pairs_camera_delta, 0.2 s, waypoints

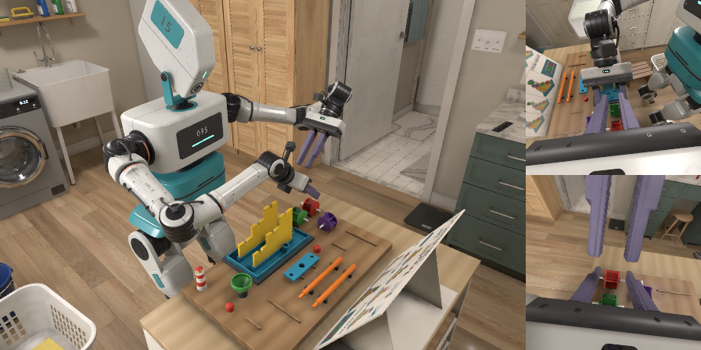R 152 56 1292, 51 33 80, 73 32 -60, 58. L 132 -39 1231, -46 88 -8, -73 -33 60, 24. Camera 832, -3 -86 -51

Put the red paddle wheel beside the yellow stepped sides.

R: position x=+2 y=+4 z=+4 rotation rx=+0.0 ry=+0.0 rz=-0.1 | L: position x=+0 y=+0 z=+0 rotation rx=-0.1 ry=-0.1 rz=+0.0
